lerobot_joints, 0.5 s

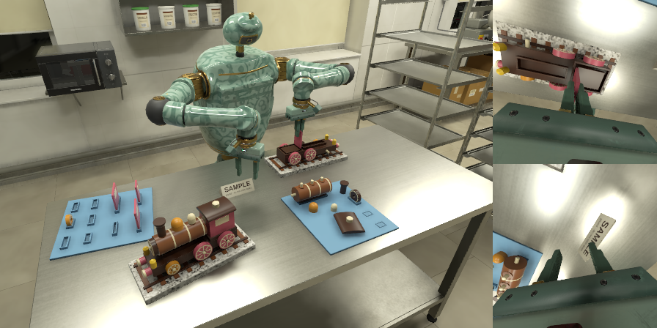R joints 107 49 -97 102 -120 105 77, 516 -245 109, 0 0 -100, -84 -54 0, 51. L joints 105 27 -87 113 133 -114 115, 430 71 146, 0 0 -100, -16 -99 0, 5. Torso joints 254. Base. Camera 1300 -761 719, -72 47 -52, 56 83 -1
{"right_j1.pos": 107.1, "right_j2.pos": 48.6, "right_j3.pos": -96.6, "right_j4.pos": 101.5, "right_j5.pos": -119.8, "right_j6.pos": 105.0, "right_j7.pos": 76.6, "right_grip.pos": 47, "left_j1.pos": 105.4, "left_j2.pos": 26.6, "left_j3.pos": -86.5, "left_j4.pos": 112.5, "left_j5.pos": 133.3, "left_j6.pos": -114.4, "left_j7.pos": 114.8, "left_grip.pos": 5, "t1.pos": 253.9, "forward.pos": 0.0, "left.pos": 0.0, "turn_left.pos": 0.0}

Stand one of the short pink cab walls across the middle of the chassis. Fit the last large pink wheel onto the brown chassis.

{"right_j1.pos": 107.5, "right_j2.pos": 60.1, "right_j3.pos": -97.5, "right_j4.pos": 92.6, "right_j5.pos": -120.8, "right_j6.pos": 106.4, "right_j7.pos": 73.0, "right_grip.pos": 47, "left_j1.pos": 105.5, "left_j2.pos": 26.6, "left_j3.pos": -86.6, "left_j4.pos": 112.5, "left_j5.pos": 133.4, "left_j6.pos": -114.5, "left_j7.pos": 114.8, "left_grip.pos": 0, "t1.pos": 253.9, "forward.pos": 0.0, "left.pos": 0.0, "turn_left.pos": 0.0}
